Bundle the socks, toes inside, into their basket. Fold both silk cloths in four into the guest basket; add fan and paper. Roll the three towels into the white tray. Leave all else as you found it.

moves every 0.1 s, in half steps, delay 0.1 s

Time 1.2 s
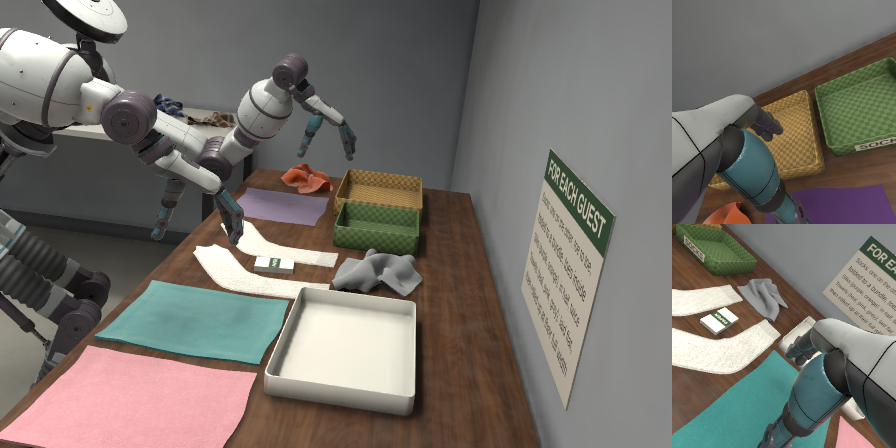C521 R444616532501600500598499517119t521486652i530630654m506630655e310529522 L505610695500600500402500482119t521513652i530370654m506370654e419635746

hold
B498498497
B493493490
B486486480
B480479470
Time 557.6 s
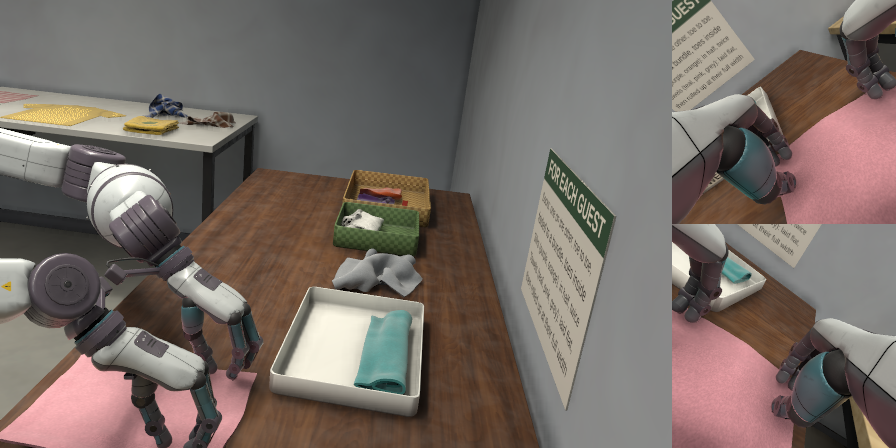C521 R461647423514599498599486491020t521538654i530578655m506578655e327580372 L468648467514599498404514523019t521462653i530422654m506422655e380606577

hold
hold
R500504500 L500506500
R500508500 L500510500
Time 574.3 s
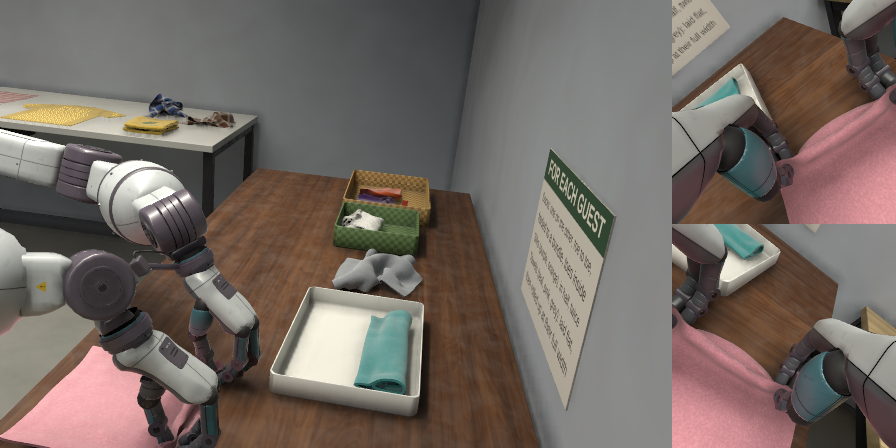C521 R459650423489599502599511490003t523548650i530572653m506572652e334579379 L466651468489599502403489523002t523451650i530428652m506428652e381603567

R507502500t502520492i499484495m500493498 L509502498t502481492i500516494m501507498
R507502500500500503500t502521491i499483494m500492497 L509502498t502480492
R508502497t502522491i499482493m500492497 L507502500501500502500i500517494m500507498
R506500498501500502500t502521492i500483494 L507502500t502479492
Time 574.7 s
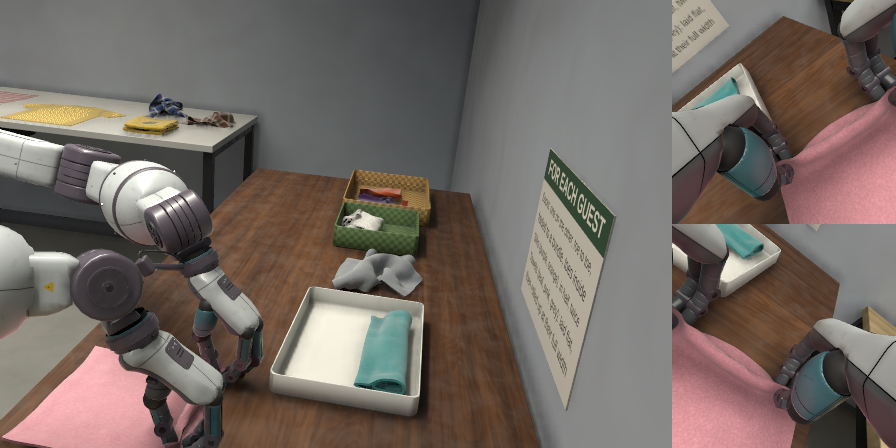C521 R461650423487599502599513490002t523548651i529571653m506570653e336579381 L468651468488599502404487523001t523451650i530429653m506430652e381602565

R507502500t502520492i500484494 L507502500500500503500i499517494m500507498
Rt502520493i500485495m501493498
Rt501518494i499486495m501494498 Lt501481493i499515495
Rt501516495i500488496m501495498 Lt501484494i499514495m500505498
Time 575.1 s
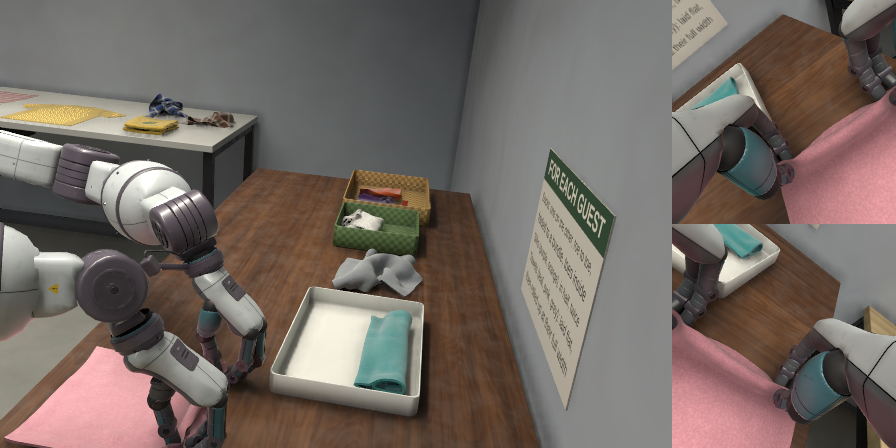C521 R462650423487599503599514491002t523547651i530571654m506569653e337579382 L469651467486599502404486523000t523451651i530429654m506432653e381602564

Rt500513496i500489497 Lt500487496i499512496m500504499
Rt500510497i500491497m500496499 L500502500t500489497i499510497m500503499
Rt499507498i499493498m500497499 Lt500492498i500508498m500502500
R500502500t499504499i499496499m500498500 L500502500502500499500t499496499i500506498m500501500
R500502500499500496500t499502500i500497499m500499500 L500504500501500494500t499498500i500505499
R499504498498500491500t499501500i500497499 L497504500498500491500t499499500i500504499m501500500
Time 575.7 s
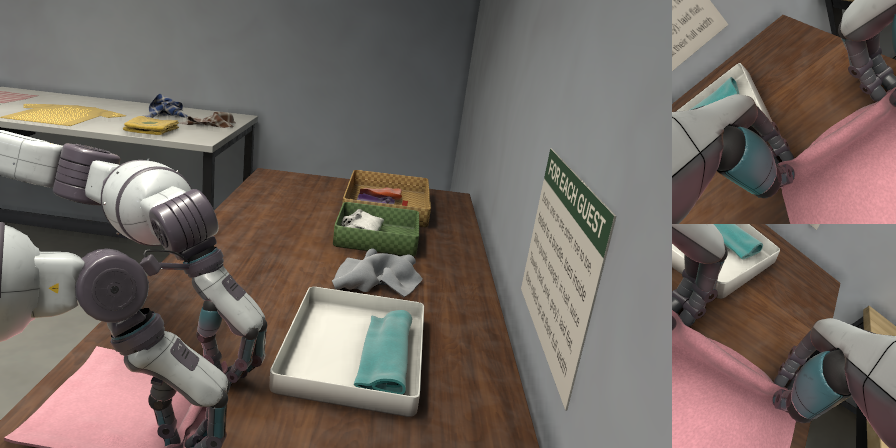C521 R462650423487599502599513491004t523546652i529571655m506569654e336579381 L469651467487599502404487523001t523452652i530429654m505431654e381602564

R497504500497500490500t499501500 L498506501497500490500t499500500i500503499
R497504500497500490500t499501500i500499500 L498506501499500488500i500503499
R500504500500500493500t499501500 Lt499501500
Rt499501500 Li500502499
